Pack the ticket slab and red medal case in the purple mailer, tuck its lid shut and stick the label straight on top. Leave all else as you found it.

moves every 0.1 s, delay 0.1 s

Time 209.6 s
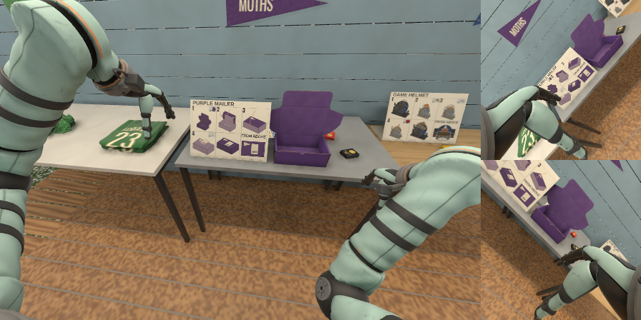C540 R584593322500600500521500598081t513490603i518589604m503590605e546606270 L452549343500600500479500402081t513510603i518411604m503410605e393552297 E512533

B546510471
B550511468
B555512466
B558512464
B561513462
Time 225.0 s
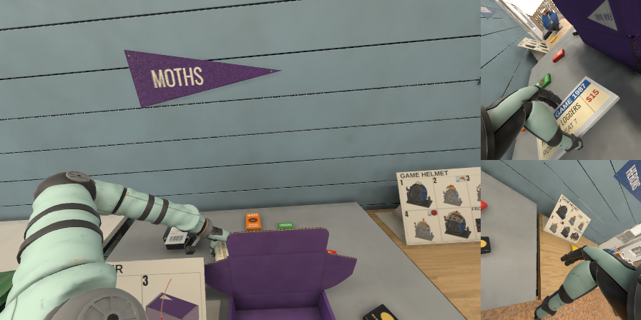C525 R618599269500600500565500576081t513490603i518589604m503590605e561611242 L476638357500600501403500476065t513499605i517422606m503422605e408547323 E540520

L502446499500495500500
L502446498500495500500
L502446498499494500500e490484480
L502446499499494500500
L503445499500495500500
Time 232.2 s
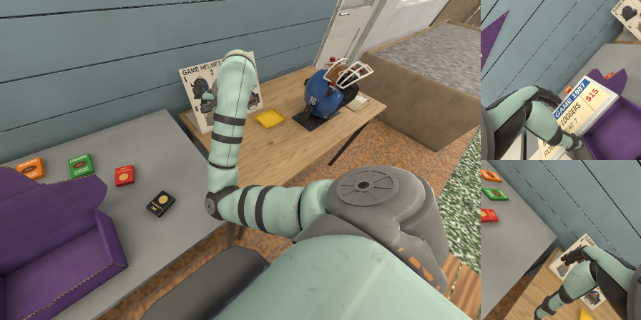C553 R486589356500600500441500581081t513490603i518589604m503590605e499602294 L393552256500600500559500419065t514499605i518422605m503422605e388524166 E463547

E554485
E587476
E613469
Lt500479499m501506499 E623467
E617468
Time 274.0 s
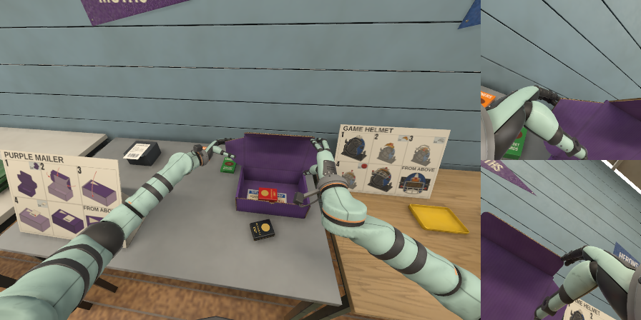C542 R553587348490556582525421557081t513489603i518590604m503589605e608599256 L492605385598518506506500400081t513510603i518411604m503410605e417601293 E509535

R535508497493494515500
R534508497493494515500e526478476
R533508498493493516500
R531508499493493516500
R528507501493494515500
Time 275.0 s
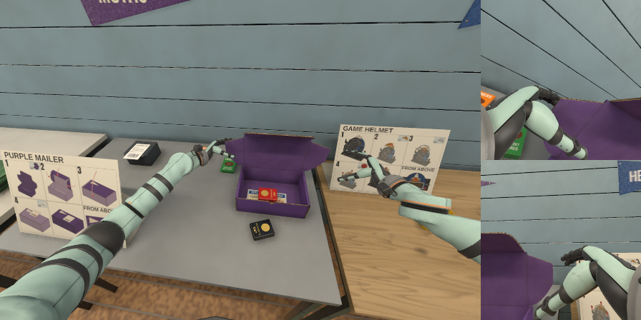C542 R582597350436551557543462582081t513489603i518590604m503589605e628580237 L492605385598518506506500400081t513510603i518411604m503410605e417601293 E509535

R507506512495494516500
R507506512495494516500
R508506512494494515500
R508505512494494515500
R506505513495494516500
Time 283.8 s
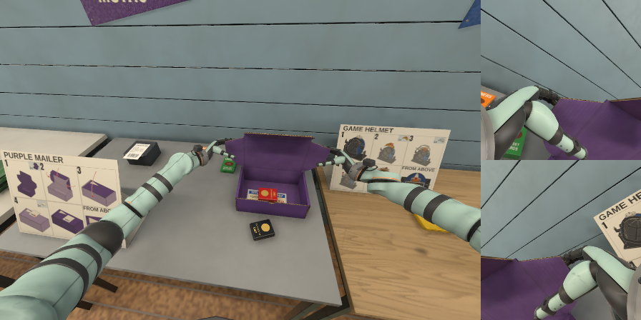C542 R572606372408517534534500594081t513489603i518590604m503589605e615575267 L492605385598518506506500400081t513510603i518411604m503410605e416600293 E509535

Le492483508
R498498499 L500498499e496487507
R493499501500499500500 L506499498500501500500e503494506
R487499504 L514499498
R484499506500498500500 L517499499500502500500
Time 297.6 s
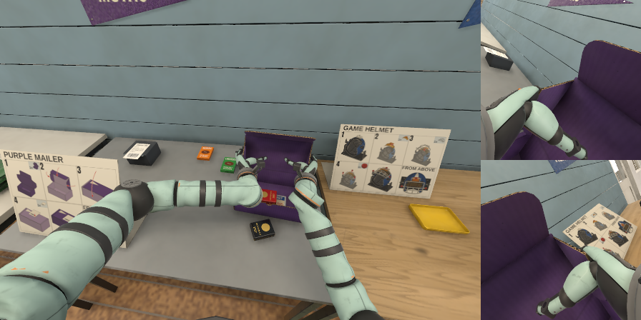C542 R551606371466517592594500535078t513494603i517581606m503589605e561622254 L512606377560517579580499440081t513511603i518416605m503411605e437583309 E509535

R495498494500504499500 L503498498500504501500
R493498488501507499500e487502495 L504499496502508501500
R490499487506505499500e493504492 L503500492507506500500
R489502488511502498500t501500501e497505490 L503502488512503498500
R491504489515501497500e500505489 L503504486514501497500
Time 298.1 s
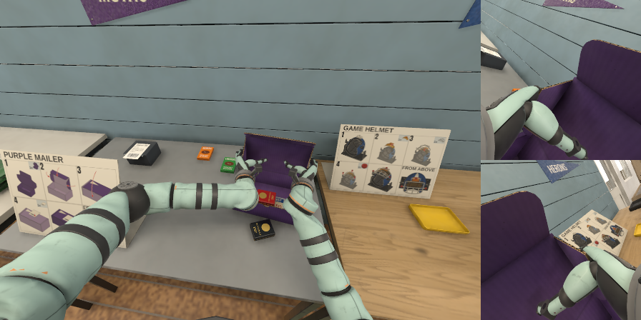C542 R550606366473512596596497528079t513494603i517583605m503589605e559623251 L512606375565511575576504435081t513511603i517415605m503411605e435584309 E509535

R492506489515500496500t501500500i500491502e500504489 L503505486514501497500
R492506487511499497500e491505486 L502506485510501498500
R491507485e482505483 L501506482
R491508483500499501500i498489502e487505483 L500506480500501501500
R491508482497499502500e498504485 L500507480497501501500
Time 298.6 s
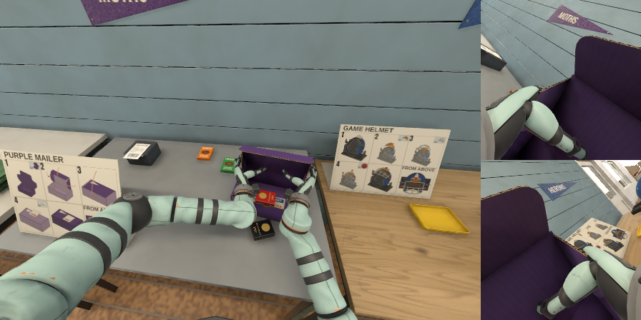C542 R548609359474497596596487526080t515494603i520584605m503589605e555626242 L511609367565496576576512436081t513511603i519411604m503410605e435590305 E509535

R491510483496499502500i497489502e505504488 L500510480495501501500m500500501
R492512484495499502500e506503489 L501512481495501502500m500501501
R491514486494499502500i496489502e501503489 L501513482494500501500i496515503
R493513487494499502500e498502489 L499513484494501501500m500503501
R502509490496497501500 L493509491497503501500
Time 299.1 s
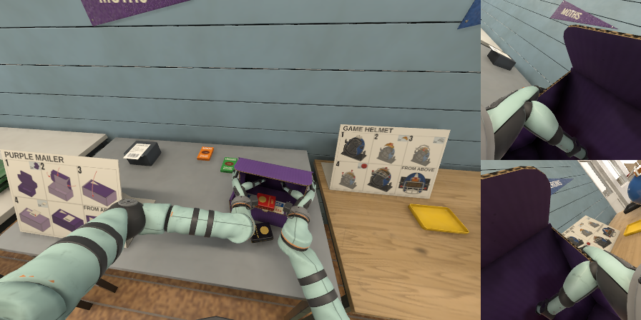C542 R546615350474504596596492527081t514494603i520587605m503589605e557629234 L509615358565504576576508435081t513511603i520409603m504409605e431593303 E509535

R510503493498495500500i496487502 L486502498499506501500i497516504
R514499492498491500500i497490502 L482498498500510501500m500500499
R515496489499486499500i498493501 L481495496500513502500i499508501
R516494486500484499500i498494501e540497485 L480494494500515502500i501494499
R516493484499482499500i499493501e545493485 L480493494500517502500i502487497
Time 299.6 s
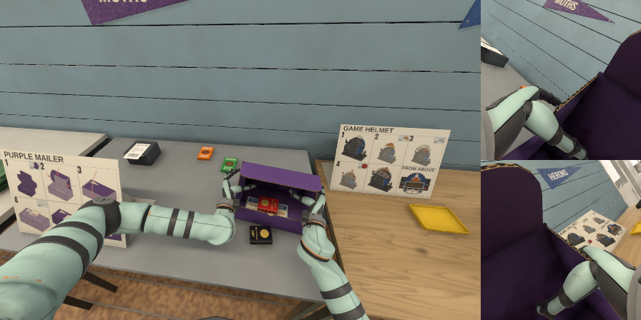C542 R553616344459508591591491541079t514494603i516582606m503590605e569629227 L501616356577507564563509423081t513511603i516425607m504411605e419590302 E509535

R516493485498481498500 L479492496499517502500i502488497
R516492488498481499500t499498501i501503500 L480492497498517503500i501493498
R517492491497482499500t498497501i502510498 L481493498497517503500e473468495
R517493491495483499500t499497501i503512498 L480493499496517503500e476468494
R517493491495483499500t499498500i502509498 L480493499496517503500
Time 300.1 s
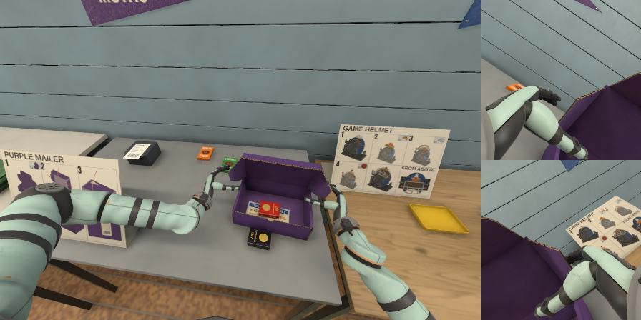C542 R561613337432513572572492569081t513491604i516582606m503589605e598620222 L490613354592513536535508407081t513511603i518411604m504411605e401574300 E509535

R517493492495483499500 L481492499496517503500
R517493492495484499500t500499500 L481492499496517503500
R516494492495485499500 L482493500497516503500
R512494493496487499500 L485494500497513502500
R509495495497490499500 L489496500497509502500
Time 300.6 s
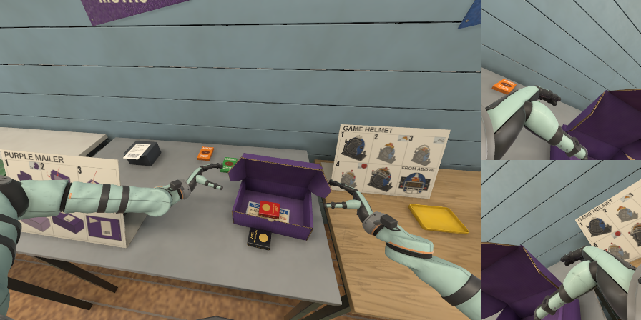C542 R569610332414520547548499588081t513489603i518588605m503589605e623595225 L481610353598520505505502400081t513511603i518411604m504411605e390562294 E509535

R505497497 L494498499
L498498499
hold
R500498499
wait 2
R499499499 L499499499
hold
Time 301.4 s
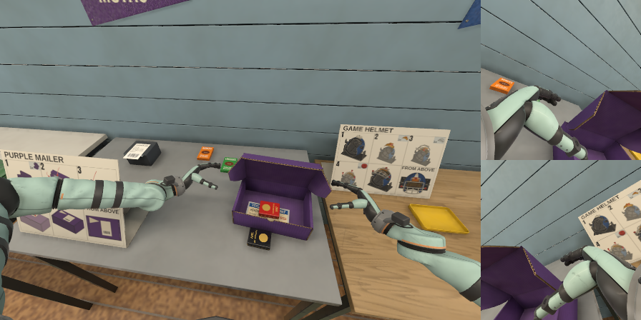C542 R571610331411521541542500591081t513489603i518588605m503589605e627588226 L478609352598521499499500400081t513511603i518411604m504411605e389560293 E509535

R499498499
L500499499
hold
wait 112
R495497502501503500500 L511496500500498500500
R488494505501507501500 L522493500500495499500
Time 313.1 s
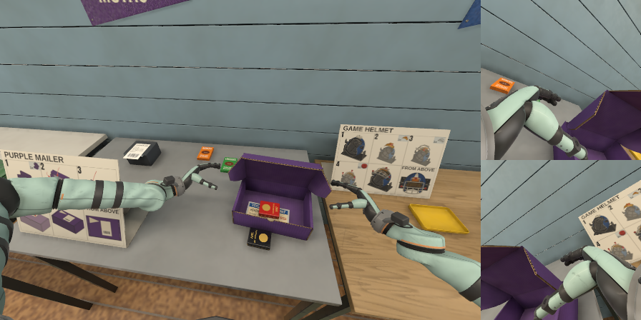C542 R570609331411521541542500591081t513489603i518588605m503589605e627588226 L478610352598521500499500400081t513511603i518411604m504411605e389560293 E509535

R483492507501510502500 L531491499501493498500
R479491509501512502500 L536491499501492498500
R478492509501510502500 L534493499500493499500
R478494508501507501500 L529495498500495499500
R480497507 L524498497500497499500e520502514
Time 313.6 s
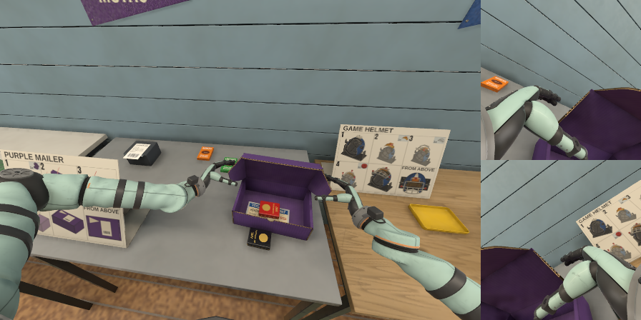C542 R561606337419518556557500582081t513489603i518588605m503589605e619600229 L495606353598518511511500401081t513511603i518411604m504411605e397563300 E509535

R483498505 L519499497500498500500
R489499504500503500500 L513499499500496500500
R494499504500508500500 L508498501500493500500
R495499505500512500500 L507498502500488500500
R494498507501515500500 L508498503500484500500
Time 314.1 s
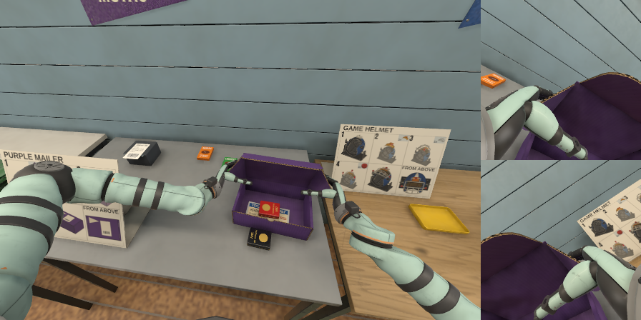C542 R554606340425518563564500576081t513489603i518588605m503589605e611608233 L504606353596518519520500402081t513511603i518411604m504411605e406564305 E509535

R493498508501517500500e452533503 L510499504501482500500
R493499509500518500500e443533504 L511499505501482500500
R493499509500519500500e443526506 L510499504500482500500
R494499508500519500500e447518508 L509499504500482500500
R494499508500518500500e454511509 L509498504500482500500
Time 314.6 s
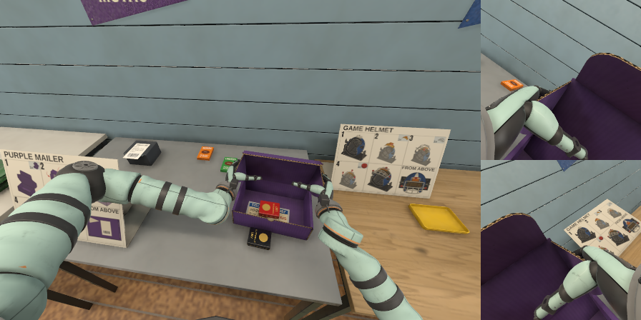C542 R552606346448517584585500553081t513489603i518588605m503589605e586623235 L509606357585518549550500413081t513511603i518411604m504411605e418569310 E509535

R494499507500516500500e463505512 L509498504500483500500
R495499506500513500500e472502512 L507498504500486499500
R496499505501510500500i500501500e478500510 L506498503501490499500
R496499503501506500500e486499506 L504498501501494500500
hold
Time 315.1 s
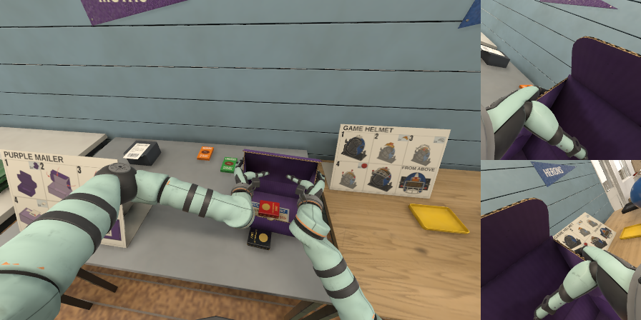C542 R550606350473517595596500528081t513489603i518590604m503589605e568627240 L512606360569518570571500430081t513511603i518410604m504411605e432573313 E509535

R499499500
R500499500500500500500i500498501
Li500503501
Ri500497501
hold
Ri500497501 Li500503501
Ri500497501 Li500504501
Li500505501
Li500506501
Li500508502
hold
Li500508502
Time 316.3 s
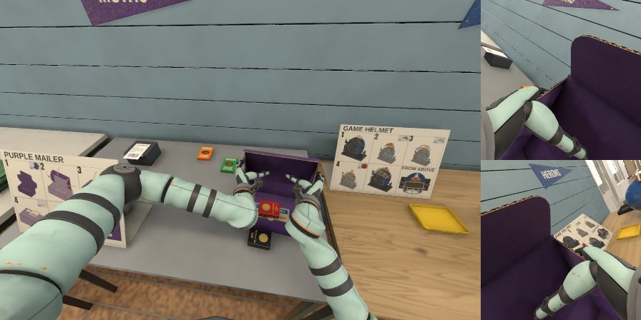C542 R550606350475517595597500525081t513489603i518589604m503589605e567627241 L513606360568518572573500431081t513511603i518413604m504411605e434573313 E509535

Li500509502
Li500510502
Ri500497501 Li500511502
Li499510502
Ri500496501
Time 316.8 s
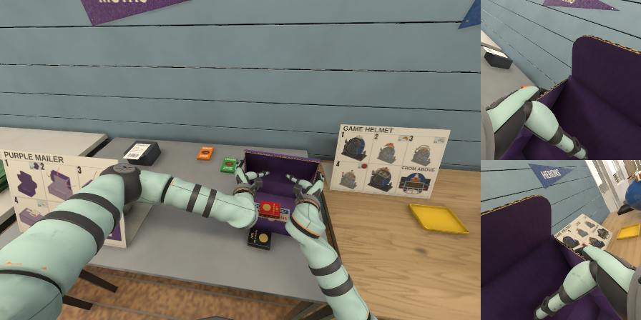C542 R550606350475517595597500525081t513489603i518590604m503589605e567627241 L512606360567518572573500431081t513510603i518418605m504411605e434573313 E509535

hold
Ri500495501
Ri500495501
Ri500493502
Ri500490503
Ri500489504
Ri500488503
hold
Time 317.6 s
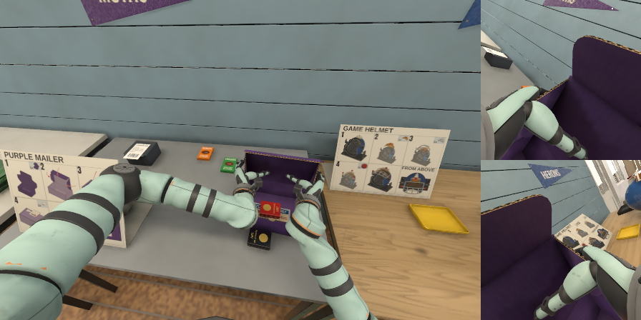C542 R550606350475517595597500525081t513489603i518588604m503589605e567627241 L512606360567518572573500432081t513510603i517419606m504411605e434573313 E509535

hold
Ri499490502
Ri499489502
Ri499488503
Li500507502
Ri500489502
R496499499501499500500 L502499498
